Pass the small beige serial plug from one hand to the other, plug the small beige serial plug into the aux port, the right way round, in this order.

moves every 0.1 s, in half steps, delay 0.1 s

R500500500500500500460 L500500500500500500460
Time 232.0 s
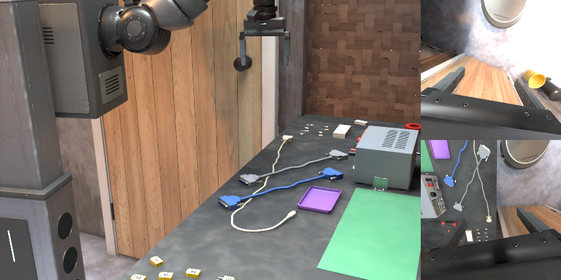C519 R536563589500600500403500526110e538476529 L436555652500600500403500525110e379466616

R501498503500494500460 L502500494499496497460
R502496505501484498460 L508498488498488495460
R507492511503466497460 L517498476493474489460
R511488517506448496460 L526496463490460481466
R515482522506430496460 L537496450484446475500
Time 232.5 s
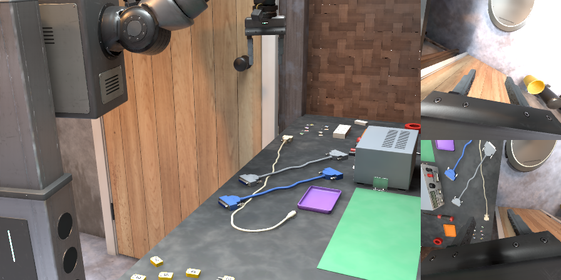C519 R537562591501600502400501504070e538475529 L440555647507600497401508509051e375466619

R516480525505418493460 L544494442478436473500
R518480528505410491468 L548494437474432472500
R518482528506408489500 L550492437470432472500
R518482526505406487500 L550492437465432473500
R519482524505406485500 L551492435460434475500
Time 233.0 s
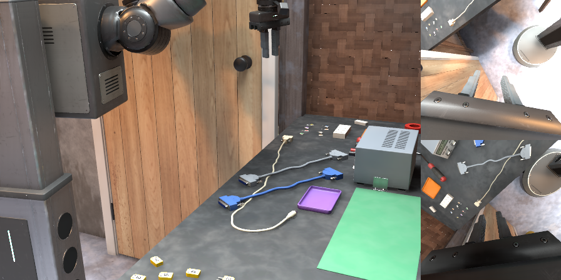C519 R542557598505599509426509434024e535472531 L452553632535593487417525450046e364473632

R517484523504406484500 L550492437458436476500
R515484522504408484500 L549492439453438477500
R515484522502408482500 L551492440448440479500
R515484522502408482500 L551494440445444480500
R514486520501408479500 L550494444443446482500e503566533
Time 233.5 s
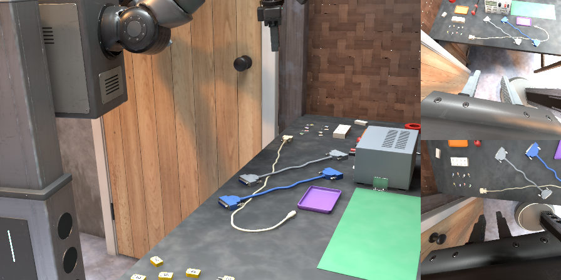C519 R546553604508598517499517401024e532469531 L465551617561576478460506409046e361488643

R514486520500410477500 L549494445440450483500e508572531
R512486519500408477500 L552494444436454483500e513578528
R512486519498410476500 L551496448434456483500
R514486520498416476500 L547498453435462485500
R514486520498426476500 L543498458441468487500
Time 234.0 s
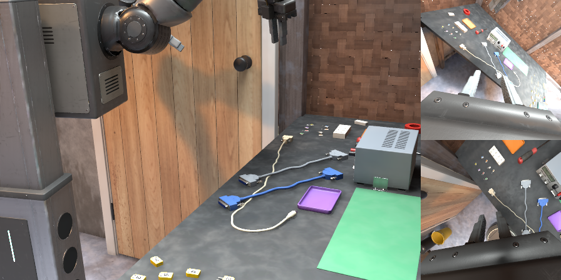C519 R549550608512596524571508430024e530466531 L478550603581552471496457410046e365507649

R512486519500442481500 L532498469455478490500
R510488514500460487500 L523498478469484493500
R505492508500478494500 L512498490482492496500
R503496503499490497500
L501500498
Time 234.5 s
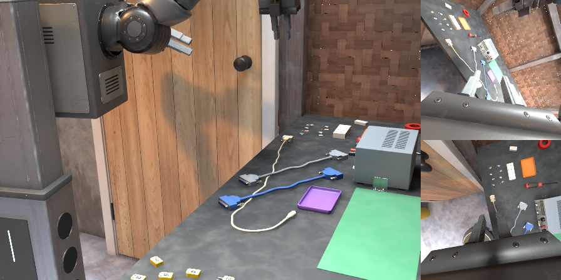C519 R552547612513595528590500457024e529465532 L483550599587540470503436424046e368519650

hold
R498500499
hold
R498504499 L500504500
R500512500e501514498 L499512502e500510500
R500522500e500524500 L499522502e500520500
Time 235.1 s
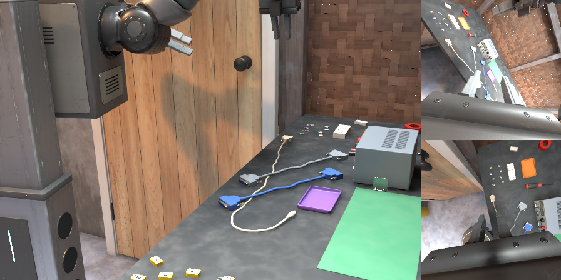C519 R551548612513595528590500457024e529466532 L483550598587540470503436423046e368520650

R500530500e498532499 L500530500e500530500
R500536500e498538499 L500536500e500536500
R500544500e500546500 L498544499e500544500
R500552500e502550501 L498552499e500552500
R500558500e506552502 L500558500e502558501
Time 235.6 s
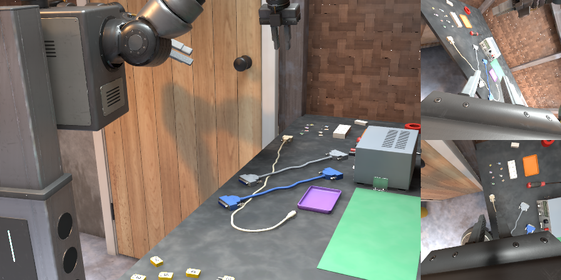C519 R552557612513595528590500457024e529476532 L483560599587540470503436423046e368530650

R498554499e504548501 L500554500e502552501
R498546499e500544500 L500546500e500546500
R498542499e498544499 L498542499e500542500
R498542499e500546500 L498542499e500544500
R500544500e500546500 L500544500e500546500
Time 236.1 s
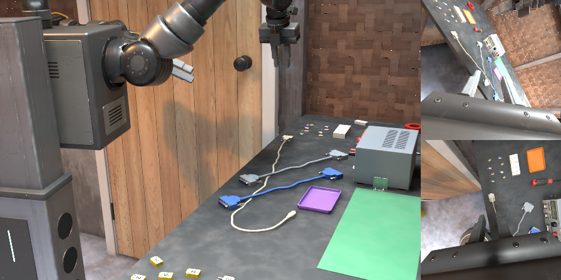C519 R552569612513595528590500457024e529485532 L483572598587540470503436423046e368540650

R500546500e500546500 L500548500e500548500
R500544500e500546500 L500546500e500544500
R500544500e500546500 L500544500e500544500
R500546500e500546500 L498546499e500546500
R500546500e500546500 L498546499e500548500
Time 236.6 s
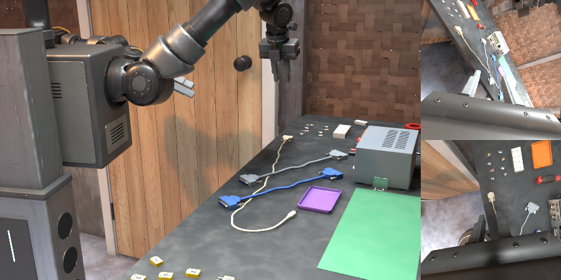C519 R552582612513595528590500457024e529499532 L483584599587540470503436423046e368554650

R500546500e500546500 L500546500e500548500
R500544500e500546500 L500544500e500546500
R498546499e500546500 L500546500e500546500
R498542499e500544500 L500542500e500542500
R498544499e500544500 L500544500e500544500
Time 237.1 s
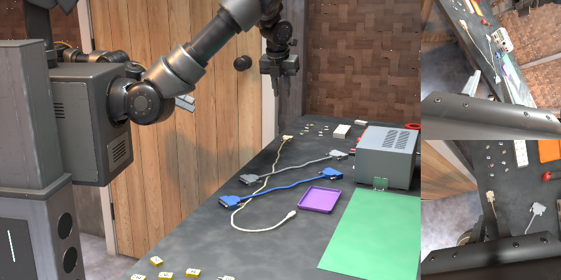C519 R552592612513595528590500457024e529509532 L483595598587540470503436423046e368563650

R500542500e500544500 L500542500e500542500
R500544500e500544500 L500544500e500544500
R500542500e500544500 L500544500e500544500
R500542500e500544500 L498544499e500544500
R500544500e500544500 L498544499e500544500
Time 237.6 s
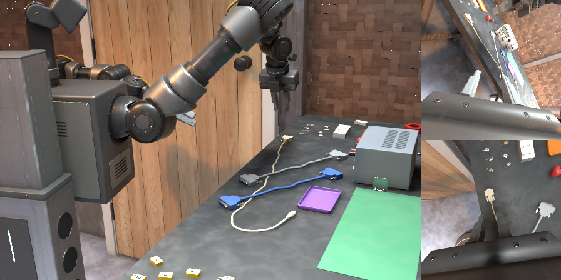C519 R552604612513595528590500457024e529522532 L483607599587540470503436423046e368577650

R500544500e500544500 L500544500e500544500
R498544499e500544500 L500542500e500544500
R500542500e500544500 L500542500e500542500
R500544500e500544500 L498544499e500544500
R500542500e500542500 L500542500e500542500
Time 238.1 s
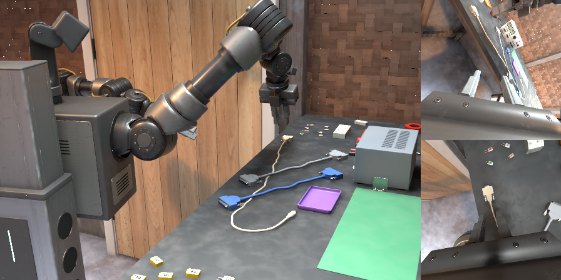C519 R552615612513595528590500457024e529531532 L483617598587540470503436423046e368585650

R498538499e498540499 L500538500e500538500
R498528499e494536498 L500530500e498532499
R500518500e494526498 L498520499e498522499
R500510500e498514499 L498508499
L500502500
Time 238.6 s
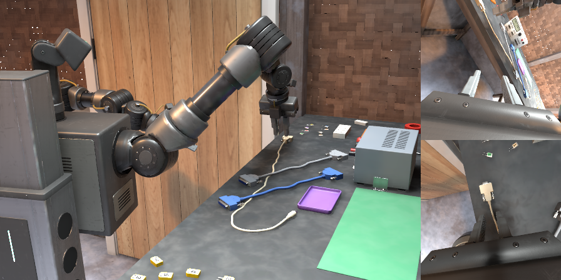C519 R552623612513595528590500457024e529541532 L483626599587540470503436423046e368594650

L500502500
hold
hold
hold
R499506502
R501514503
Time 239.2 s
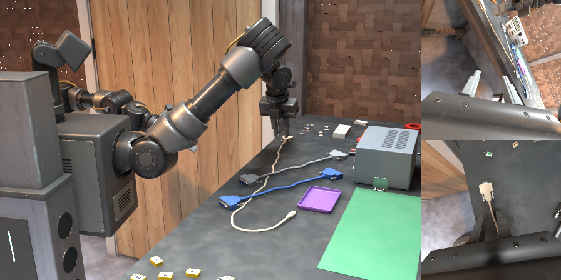C519 R552624612513595528590500457024e529541532 L483626599587540470503436423046e368595650

R502524505
R504530506
R503532503
R501528503
R500520500
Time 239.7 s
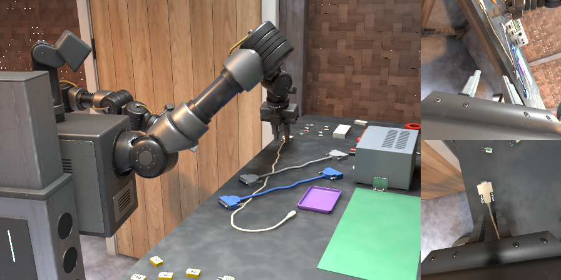C519 R552630613513595527590500457024e531544534 L483626599587540470503436423046e368595650

R500512500
R500506500
hold
hold
hold
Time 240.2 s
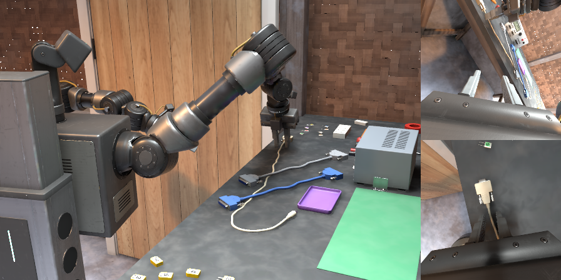C519 R552632613513595528590500457024e532545535 L483626599587540470503436423046e368595650

R498500499500500500476
hold
hold
hold
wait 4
R496500494500494500500 L503500497496498499490
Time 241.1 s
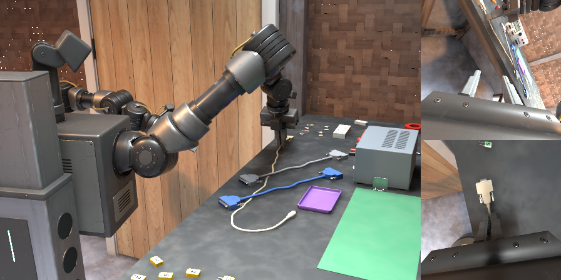C519 R552632613513595528590500457004e532545535 L483626599587540470503436423046e368595650

R490500488500486500500 L506500494490496499500
R482498474500476500500 L510502489482494498500
R477498464500468500500 L515502486476492496500
R470498453500460500500 L521504484470490494500
R466498447500458500500 L524502481466490494500
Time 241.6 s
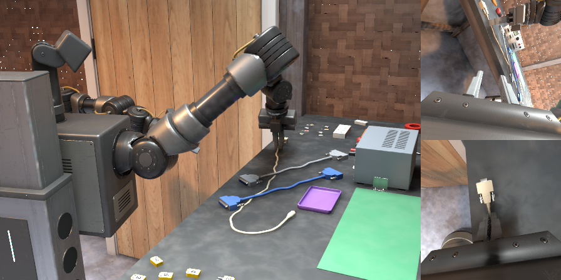C519 R548632606507595530597500478004e533546525 L487627596590532469505424435036e370603650

R465498443500458500500 L525504479462490495500
R468498442500460500500 L525502479462490493500
R468500442498462499500 L526504482462490493500
R469500440498466499500 L527502484462492493500
R469500440499468502500 L528502482462494495500
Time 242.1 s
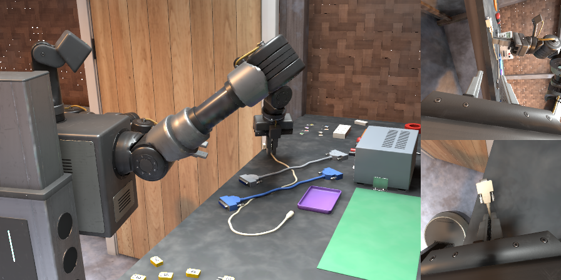C519 R539632591497595531599499512004e533549509 L493627591593517469505407464036e375620647

R469502440499468502500 L528504482462496495500
R470502440500468500500 L530506481462496493500
R471500439498470499500 L532508482464498493500e524560468
R471500439498470499500 L534508482472498496500
R473500439497472501500 L534510482480498497500
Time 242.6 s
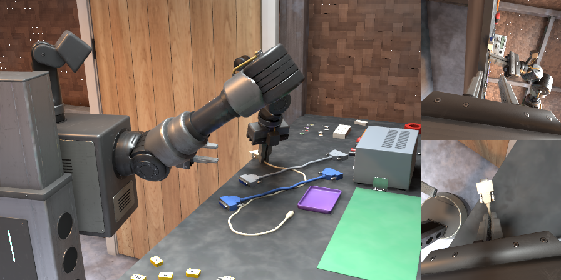C519 R533632577490595529593499536004e530551497 L501629587595504468501400492036e379634641

R475502444499474502500 L533512484488498498500
R478500454500478500500 L528512487494500498500
R484500467500484500500 L520508490
R491500478498490499500 L514506497
R495500490 L507502498
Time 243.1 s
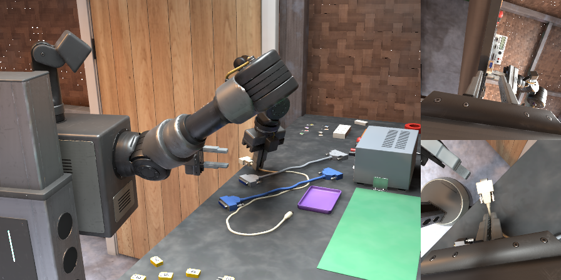C519 R527633565484595526584499554004e525552485 L508631584595500468500400500036e386639635

R497500497
hold
hold
hold
hold
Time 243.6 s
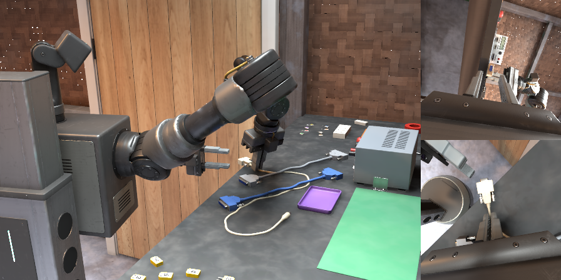C519 R527633565484595526584500554004e524552485 L508632583595500468500400500036e386640634

L505500498
L514500497
L526500492500502500500
L536500489
L541500487500502500500
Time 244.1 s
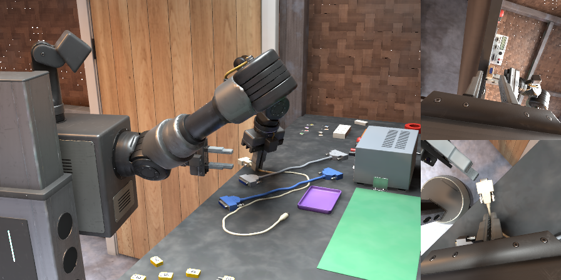C519 R527633565484595526584499554004e524552485 L512632582595500467500400500036e388639633

L539500486500502500500
L531500490500502500500
L522500493
hold
L503500499
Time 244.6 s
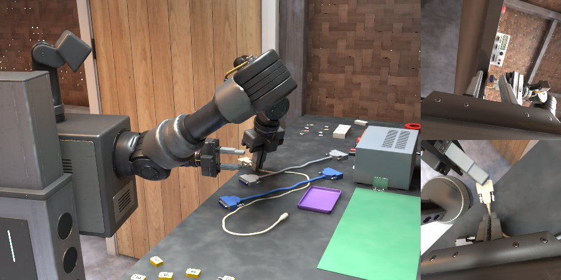C519 R527633565484595526584500554004e524552485 L520632580594500466500400500036e396638627

hold
hold
R500500500500500500516
hold
hold
hold
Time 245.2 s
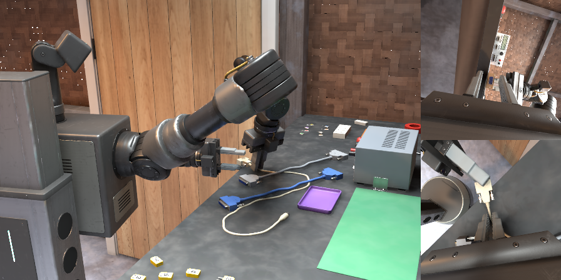C519 R527633565484595526584500554020e524552485 L520632580594500466500400500036e396638627

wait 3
R500496500
R500492500
R498482499503500503500
R497474503507500505500
R495472509516498510500
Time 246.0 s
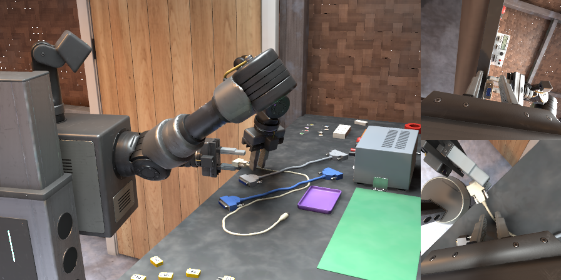C519 R527630565483595527584500554020e523552483 L520632580594500466500400500036e396638627

R492472516526498516500
R491476520535498521500
R489478519537498522500
R492484516530498517500
R493488512521498512500
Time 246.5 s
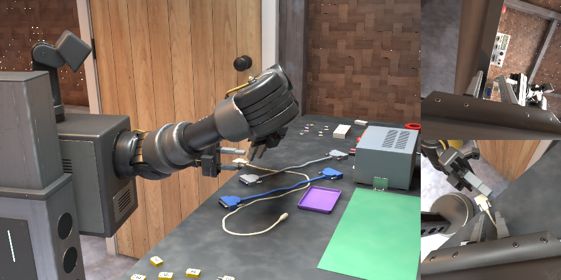C519 R525624569469582549583499555020e524566472 L520632580594500466500400500036e396638627

R495494507511498506500
hold
hold
R500500500 L496500499500498500500
L492500497500494500500
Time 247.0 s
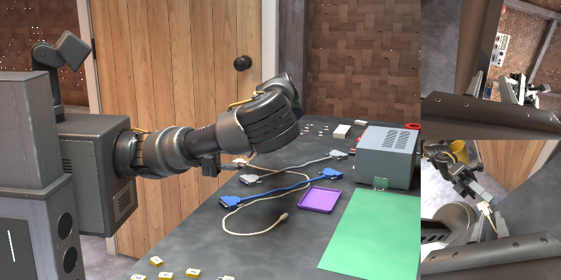C519 R524623570465577554583498556020e524569470 L520632580594500466500400500036e396638627

L489500496500488500500
L486500493500482500500
L482502491500478500500
L483502489500480500500e496518492
L486502493500484500500e500512494
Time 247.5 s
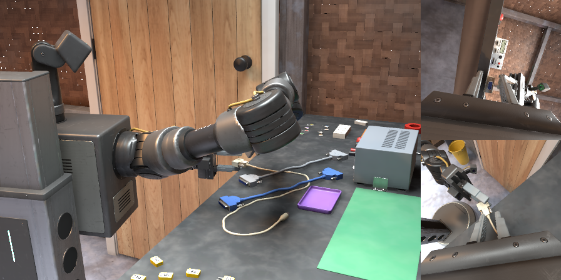C519 R524623570465577554583498556020e524569470 L517632578598500479500400500036e395642626

L491500495500490500500
L494500498500494500500
L498500499
hold
hold
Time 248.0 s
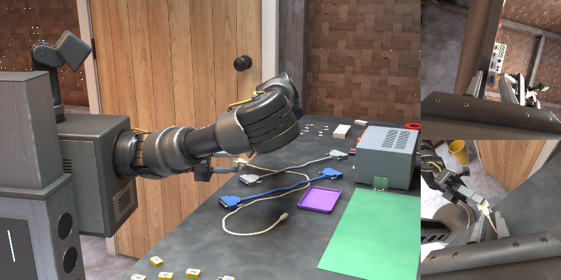C519 R524623570465577554583498556020e524569470 L515632578599500486500400500036e395643625

hold
L500498500500500500464
hold
hold
hold
hold
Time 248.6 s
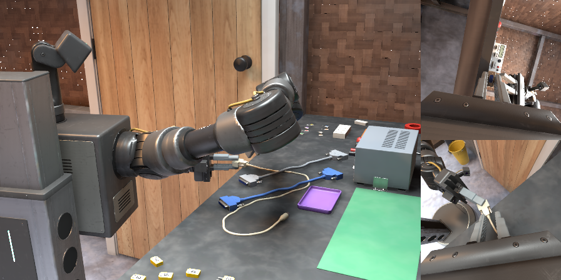C519 R524623570465577554583498556020e524569470 L515632578599500486500400500015e395643625

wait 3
R500500500500500500526 L500496500
L501492503
L503484503502504501500
L506480502505510504500
L509476505510518508500
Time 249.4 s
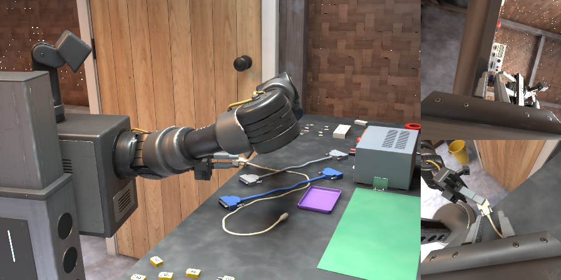C519 R525623570465577554583498556046e524569470 L516630578599501484501400499015e395640627

L512476507514524509500
L514482509514526509500
L512488507514526509500
L508492507510520508500
L505494504506514506500
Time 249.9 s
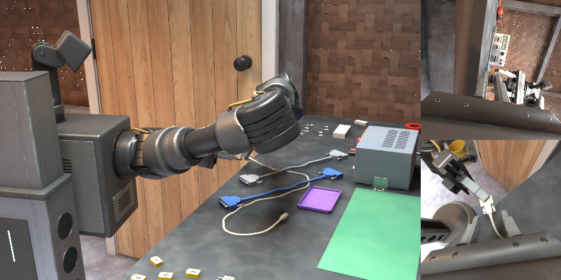C519 R525623570465577554583498556046e524569470 L519626579594510467506401489015e397628630

hold
L502498501
hold
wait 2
R497500503
R495502509 L498500499
